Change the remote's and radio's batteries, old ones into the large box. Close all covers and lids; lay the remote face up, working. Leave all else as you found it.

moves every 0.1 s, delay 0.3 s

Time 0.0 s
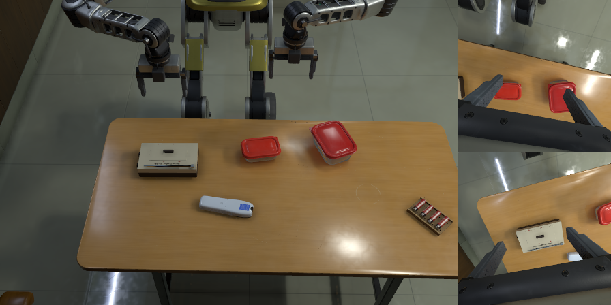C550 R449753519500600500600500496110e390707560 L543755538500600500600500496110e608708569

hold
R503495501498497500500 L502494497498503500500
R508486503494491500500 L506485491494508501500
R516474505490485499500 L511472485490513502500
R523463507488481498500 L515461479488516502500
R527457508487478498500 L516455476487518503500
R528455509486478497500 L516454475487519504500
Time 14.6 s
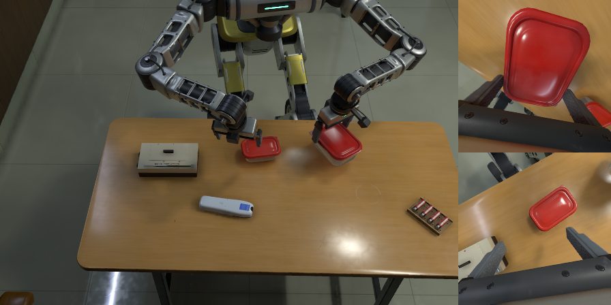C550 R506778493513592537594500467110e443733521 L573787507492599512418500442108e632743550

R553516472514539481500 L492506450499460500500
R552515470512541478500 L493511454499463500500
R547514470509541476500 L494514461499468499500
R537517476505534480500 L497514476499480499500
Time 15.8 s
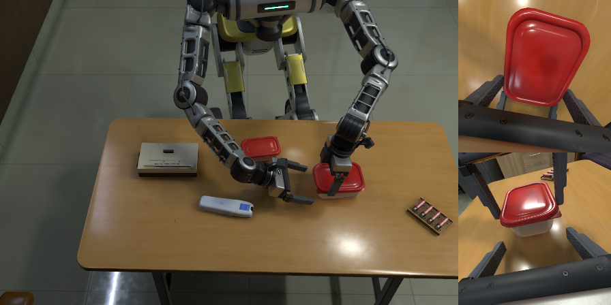C550 R558803470590544505505500400110e469765526 L568795471486599499505500400108e607741536

R513500501500500500476
R506500500
hold
hold
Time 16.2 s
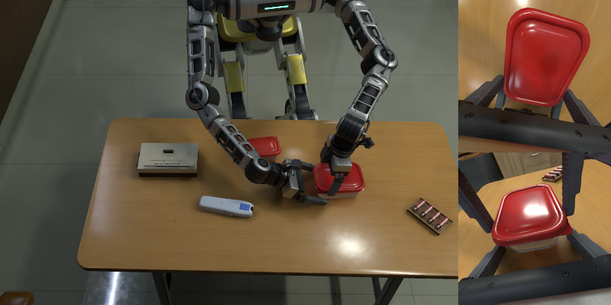C550 R566804470590544505505500400110e476764526 L568795471486599500505500400108e607741536

hold
R500499499500501500494
hold
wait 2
R501501499
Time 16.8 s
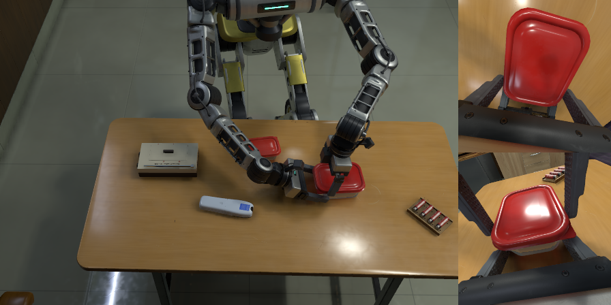C550 R567804471590544505505500400090e477764526 L568794470486599499505500400108e607741536

R501503499
R500504500 L500499501
L499497501
R500504499 L499495501
L499493501
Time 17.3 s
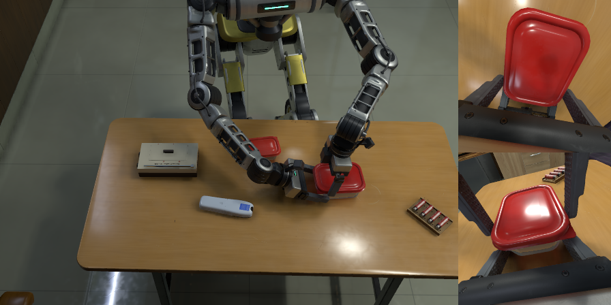C550 R567804471590544505505500400090e478764526 L568795470486599499505500400108e607741536

R499503499 L499491500
R499502499 L499490500
R499502500 L499490500
R500499501 L500495500
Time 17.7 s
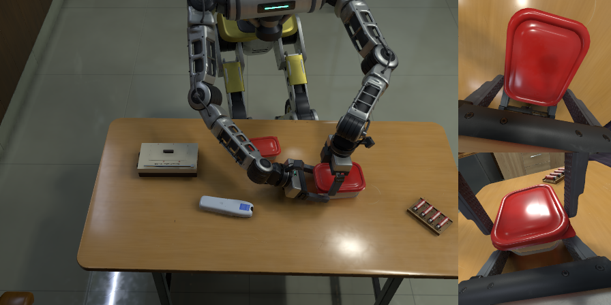C550 R567804471590543505506499400090e478764526 L568794471486599499505500400108e607741536

hold
R500499500 L500499500
hold
hold
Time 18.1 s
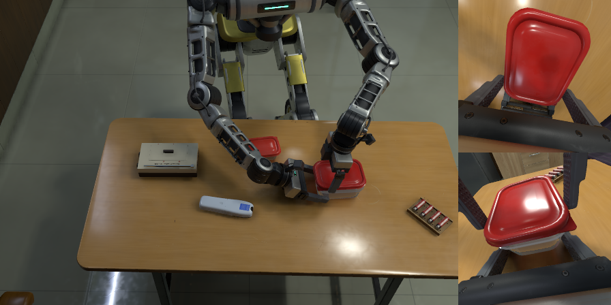C550 R567804470590544504505500400090e477764526 L568791471486599500505500400107e607740535

R500499500500500500520 L505493502
L511485504
R498500500 L524478509
R494501500 L536475514
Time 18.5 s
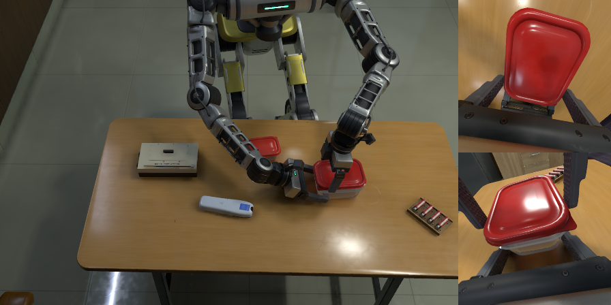C550 R567804470590544504505500400091e477764526 L568790471486599500505500400107e607740535

R484500499 L544477517e539490517
R474500499500499500500 L547483518
R467497500500497501500 L548496518
R465494502499493504500e476491497 L546510517
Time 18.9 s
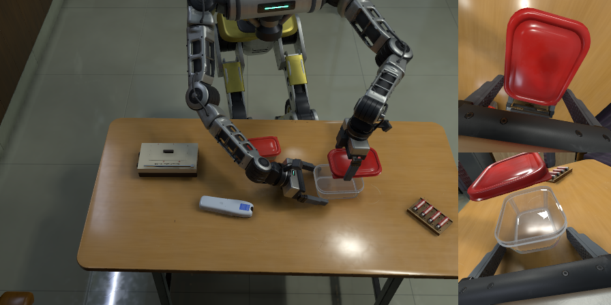C550 R565804470590544504505500400110e476764526 L580780475486599499505500400107e617737539

R463486508498482511500e484476487 L538527514
R461478516496470517500e496464480 L528540511
R457475521492464521500 L517548507
R453475525490462521500 L509547503
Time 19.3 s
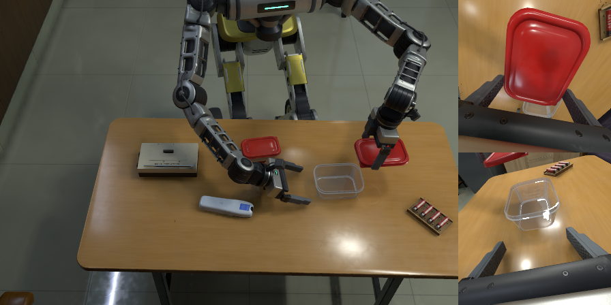C550 R550802471587549511513499401110e466763526 L600781483486599499505500400107e633736549

R450476525488464519500 L504536501
R450477525486465516500 L501523500
R450478525485466514500 L500513500
R450478524484467512500 L500508500
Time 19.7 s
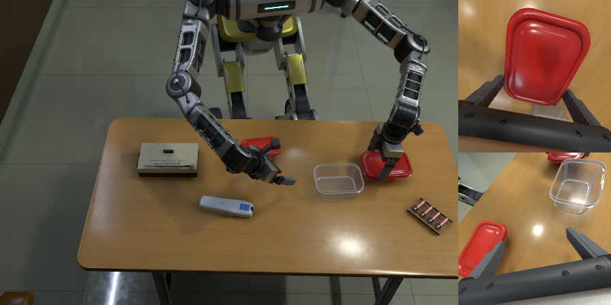C550 R531791480554574541561499421110e463748519 L607801486486599500505501400107e636744554

R450478523482466509500e461477510
R451479522480465507500
R453479520478463505500
R458479518477462502500
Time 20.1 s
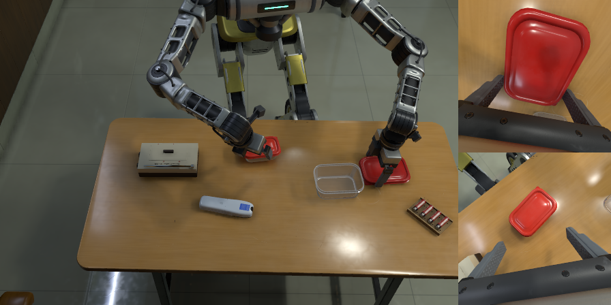C550 R509782491518591538592498460110e450739519 L607806486486599500505501400107e635747555

R468483513481467500500
R479488508486475499500 L500501500499500499510
R490494504493486499500
hold
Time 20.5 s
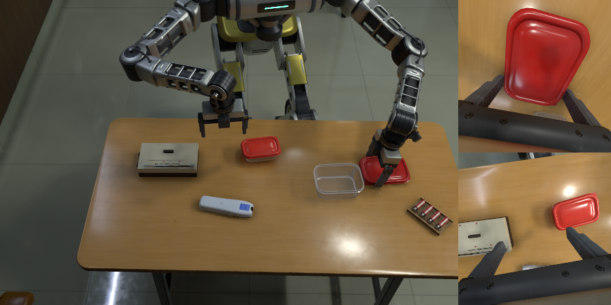C550 R490773499500600509599499514110e431731528 L607806486486599500505501400107e635747555

hold
R507503500499491499500 L499493500500499500500
R515507501498480499483 L498486501500496499479
R526512502497468499500 L493483504501486495500
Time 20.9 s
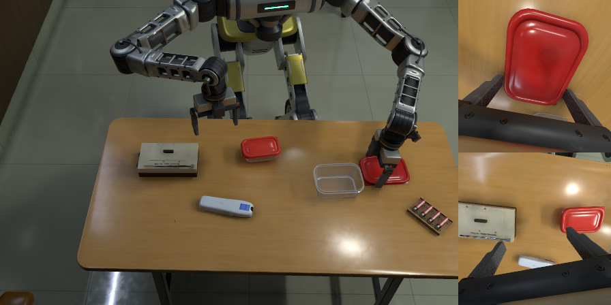C550 R486770500500600500595500531110e424729534 L607806486486599499505500400110e635747555

R537517503497459498500 L487484507503475490500
R544520504497455496500e524509483 L482488509506464486500
R546521504497454496500 L480492511508457484500
R545520504498453495500 L478495514511454485500e474497478
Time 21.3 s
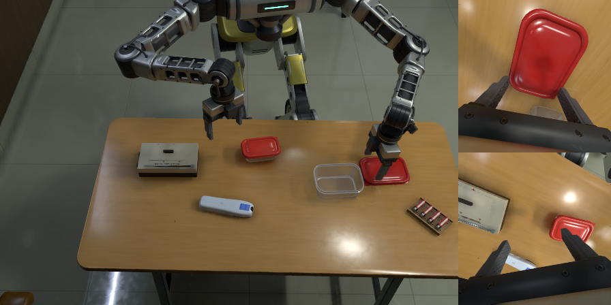C550 R497775501503600497572500569093e430732530 L604799487494600499526500403089e635745554

R541519505499455495500 L475495516513454486500e472493477
R530514504499464496500 L472495518516454489500e472485476
R519509503499475497500 L469495518517454492500e474478478
R509504502500487498500 L467495518518454495500e478482484
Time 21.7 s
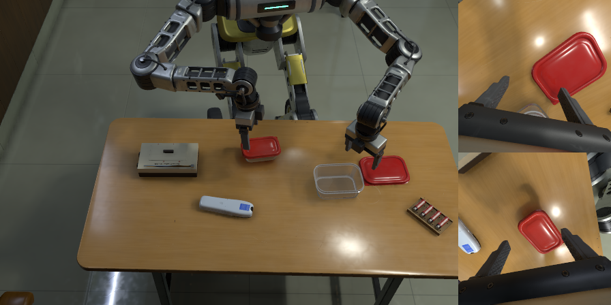C550 R516784503511599499511499599093e441737523 L594797493512598517580501440089e625743545

L465496517519454498500e483496492
L464496516519454501500e491508498
L463496515518454505500e504515505
L462496513517454508500e517519514
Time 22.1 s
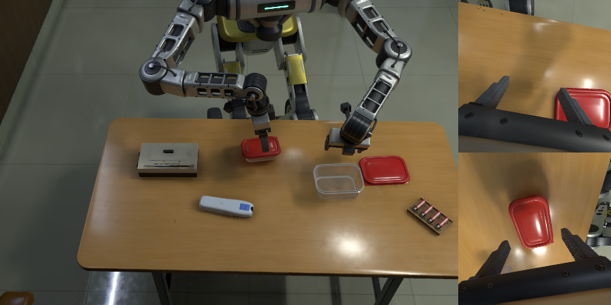C550 R522787504514599502486500599093e445739522 L580795501496588547600501506089e615737538

L463496511516453511500
L465496508513453513500
L467496505510454515500
L470495502507454518500
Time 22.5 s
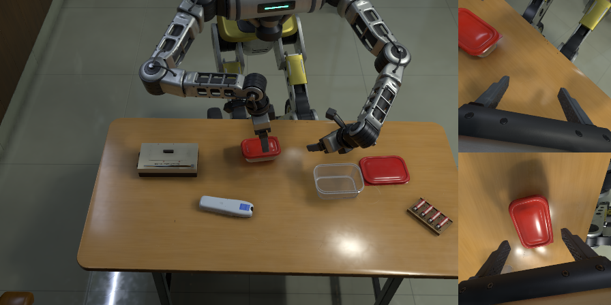C550 R521787504514599502487500599093e444739522 L563793507451571550572500569089e621745543

L475494500505455518500
L483494499503463515500
L489496499500474511500
L494498499499486506500
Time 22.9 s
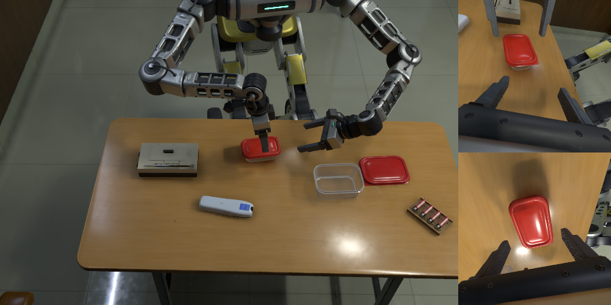C550 R521787504514599502487500599093e444739522 L551791508417553517520500598089e633754557

hold
hold
hold
R505504500 L498507500
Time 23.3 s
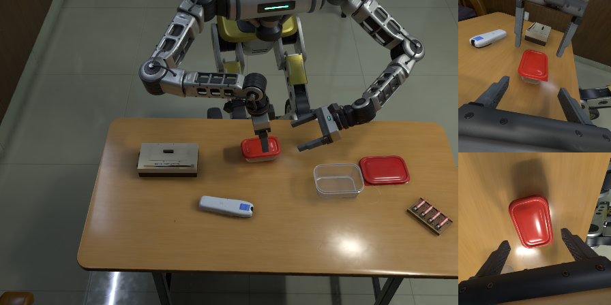C550 R521787504514599502487500599093e444739522 L547790507409541488487499599089e640759570

R511509501 L494515500
R515515502500499501500 L489524499500499500500
R516518502 L485528498
R511518501 L481524498
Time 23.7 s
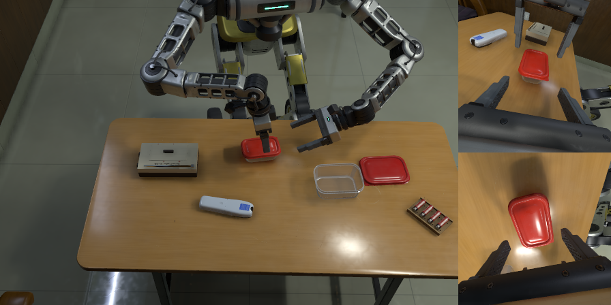C550 R524789504514599502487500599093e446740521 L546793507409541488487500599089e639761570

R504516501 L477516498
R501511500 L475508497
R500507500 L476503496
L480500497
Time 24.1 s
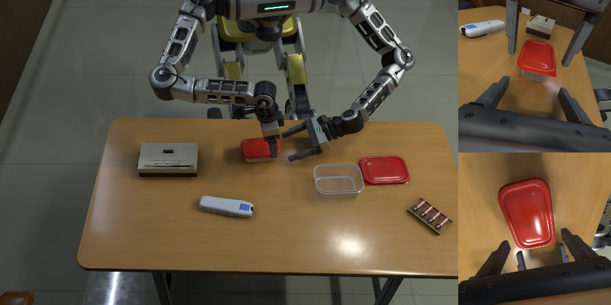C550 R528795505513599502486500599093e451743520 L539802507409541488486500599089e634766569

L486500498
L493500499
hold
hold
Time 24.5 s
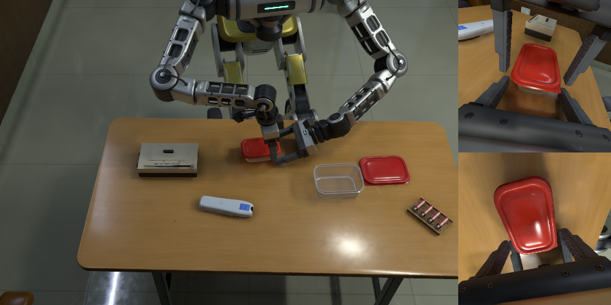C550 R528798505513599502486500599093e451744521 L529804505409541488486500599089e628768564

R500500500499500500478 L500500500500500500469
hold
hold
R500501499500500500500
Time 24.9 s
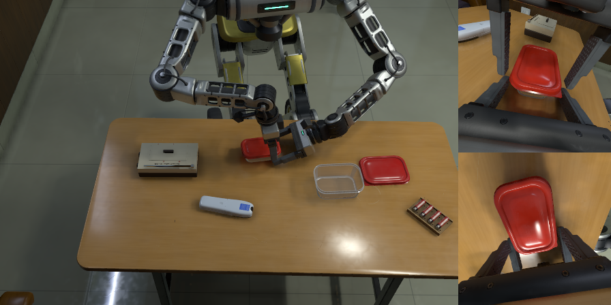C550 R528798505513599502486500599092e451744521 L528804505410541488486500599088e627769563

hold
R500501499500500500490 L499499501500500500493
L499499501500500500504
hold
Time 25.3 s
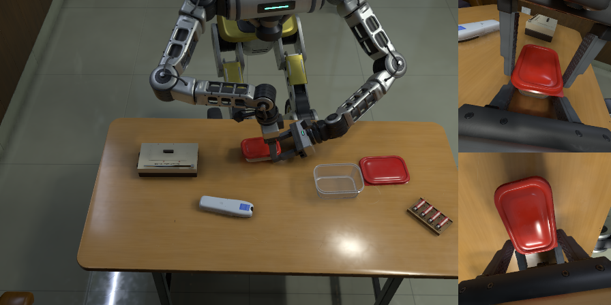C550 R528798505513599502486500599078e451744521 L528804505410541487486500599063e627769563

hold
hold
hold
L500500501
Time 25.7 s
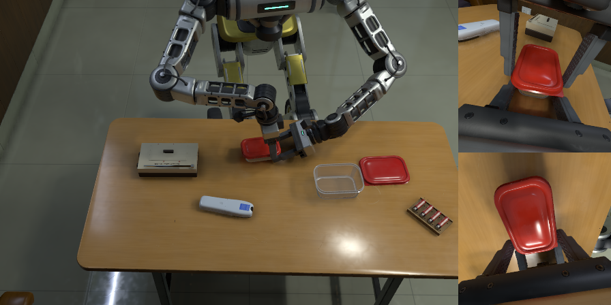C550 R528798505513599502486500599077e451744521 L528804505410541487486500599063e627768563

L500502501
R500499499 L500503501
R500498500
R500496500 L500504501
R501494499
R500492499 L500502501
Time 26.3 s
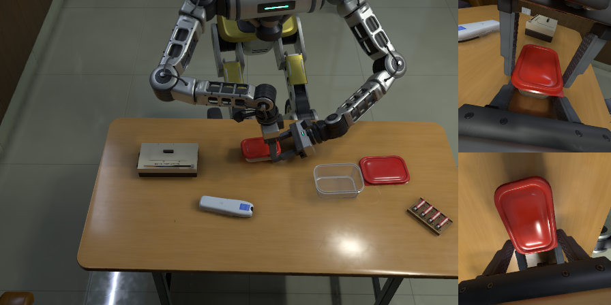C550 R528798505513599502486500599077e451744521 L528804505409540487486500599063e627769563

R500493500 L500501501
R500494501 L501500501
R500496500 L501499500
hold
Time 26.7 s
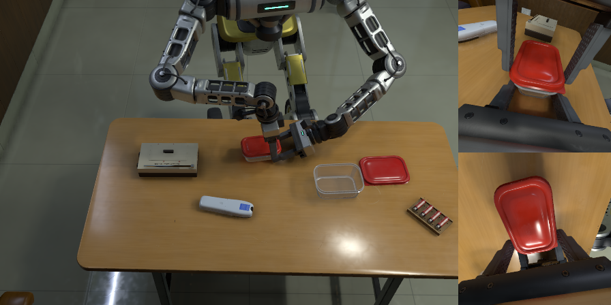C550 R528795505513599502486500599077e451743520 L528804505409540487486500599063e627769564

R500499500
hold
hold
R501495496 L500499500500500501526
R503490490
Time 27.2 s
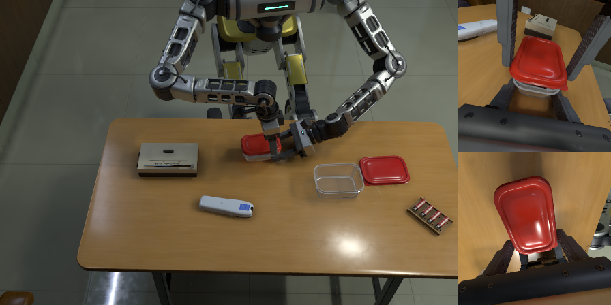C550 R528794505513599502486500599077e451742520 L528804505410541487486500599063e627768563

R508489478 L502500500
R511492466 L506500501
R514499459 L517500502
R515507456 L527500504500501499500
